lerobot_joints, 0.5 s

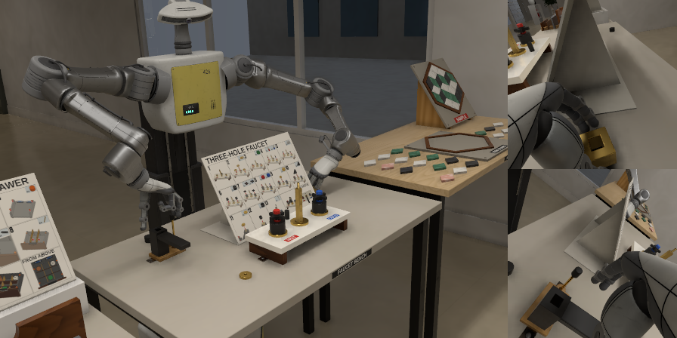R joints 76 92 -102 109 139 -49 -90, 462 -419 144, 0 0 -100, -5 100 0, 104, tips 9 -10 133, 25 113 135, 7 112 135, -11 43 71. L joints 28 69 -61 90 -58 58 113, 410 290 27, -41 -11 -91, -27 96 0, 54, tips 13 -16 134, 25 -86 135, 7 -86 135, -11 -44 71. Torso joints 806. Base. Camera 1692 -1122 717, -72 63 -30, 67 74 -6
{"right_j1.pos": 76.3, "right_j2.pos": 91.5, "right_j3.pos": -101.6, "right_j4.pos": 109.2, "right_j5.pos": 138.6, "right_j6.pos": -49.1, "right_j7.pos": -90.3, "right_grip.pos": 100, "right_thumb_x.pos": 8.7, "right_thumb_y.pos": -10.3, "right_thumb_z.pos": 132.9, "right_index_x.pos": 25.3, "right_index_y.pos": 112.8, "right_index_z.pos": 134.6, "right_middle_x.pos": 6.6, "right_middle_y.pos": 111.6, "right_middle_z.pos": 134.9, "right_ring_x.pos": -10.9, "right_ring_y.pos": 43.3, "right_ring_z.pos": 71.4, "left_j1.pos": 27.7, "left_j2.pos": 68.6, "left_j3.pos": -61.1, "left_j4.pos": 89.6, "left_j5.pos": -58.3, "left_j6.pos": 57.8, "left_j7.pos": 113.4, "left_grip.pos": 52, "left_thumb_x.pos": 12.9, "left_thumb_y.pos": -15.7, "left_thumb_z.pos": 134.1, "left_index_x.pos": 25.2, "left_index_y.pos": -85.6, "left_index_z.pos": 135.4, "left_middle_x.pos": 6.9, "left_middle_y.pos": -85.8, "left_middle_z.pos": 135.2, "left_ring_x.pos": -10.8, "left_ring_y.pos": -43.5, "left_ring_z.pos": 71.3, "t1.pos": 806.5, "forward.pos": 0.0, "left.pos": 0.0, "turn_left.pos": 0.0}

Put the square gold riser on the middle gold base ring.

{"right_j1.pos": 76.3, "right_j2.pos": 91.5, "right_j3.pos": -101.6, "right_j4.pos": 109.2, "right_j5.pos": 138.6, "right_j6.pos": -49.1, "right_j7.pos": -90.3, "right_grip.pos": 76, "right_thumb_x.pos": 11.4, "right_thumb_y.pos": 5.3, "right_thumb_z.pos": 133.8, "right_index_x.pos": 25.2, "right_index_y.pos": 97.7, "right_index_z.pos": 135.6, "right_middle_x.pos": 6.5, "right_middle_y.pos": 96.5, "right_middle_z.pos": 135.7, "right_ring_x.pos": -10.9, "right_ring_y.pos": 43.3, "right_ring_z.pos": 71.5, "left_j1.pos": 27.7, "left_j2.pos": 68.6, "left_j3.pos": -61.1, "left_j4.pos": 89.6, "left_j5.pos": -58.3, "left_j6.pos": 57.8, "left_j7.pos": 113.4, "left_grip.pos": 40, "left_thumb_x.pos": 14.2, "left_thumb_y.pos": -22.0, "left_thumb_z.pos": 134.1, "left_index_x.pos": 25.2, "left_index_y.pos": -78.7, "left_index_z.pos": 135.5, "left_middle_x.pos": 6.9, "left_middle_y.pos": -78.8, "left_middle_z.pos": 135.2, "left_ring_x.pos": -10.7, "left_ring_y.pos": -43.5, "left_ring_z.pos": 71.6, "t1.pos": 806.5, "forward.pos": 0.0, "left.pos": 0.0, "turn_left.pos": 0.0}
